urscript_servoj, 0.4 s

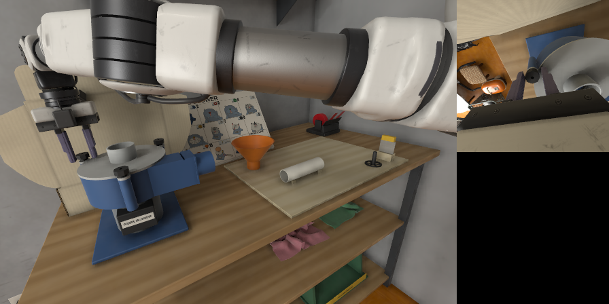R joints -60 101 96 42 -102 -95 21, 774 435 201, -1 -1 -100, -4 -100 1, 34. Torso joints 642. Base. Camera 186 326 362, 84 -40 -36, -46 -88 -9
servoj([-1.0517, 1.7699, 1.6790, 0.7330, -1.7871, -1.6532, 0.3638])
rq_move(176)
set_torso([0.642])
set_base([0.000, 0.000, 0.0000])

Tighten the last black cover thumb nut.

servoj([-1.0507, 1.7783, 1.6982, 0.7342, -1.8033, -1.6472, -0.4838])
